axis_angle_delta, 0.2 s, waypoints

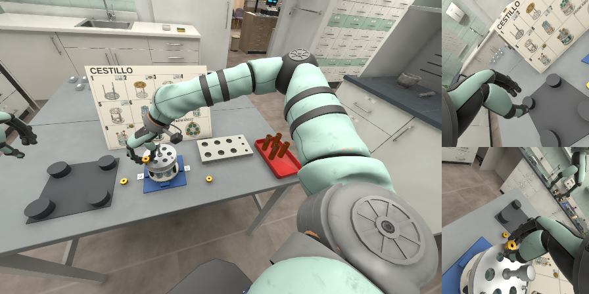R 494 -80 116, 0 0 -100, 34 94 0, 17, tips 12 24 105, 20 54 106, 5 54 105. L 588 136 202, 0 0 -100, -94 34 0, 28, tips 13 -19 105, 20 -59 106, 5 -60 106. Base. Camera 143 -52 493, 51 -47 -72, -60 -79 10

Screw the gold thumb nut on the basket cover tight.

right position: 0.0 0.0 0.0; rotation: 0.00 0.01 -1.00 11.5; gripper: 0.1; thumb: 0.1 1.1 -0.3; index: -0.1 -0.6 -0.2; middle: 0.0 -0.4 -0.2
left position: 0.0 0.0 0.0; thumb: 0.0 0.0 0.0; index: 0.0 0.0 0.0; middle: 0.0 0.0 0.0
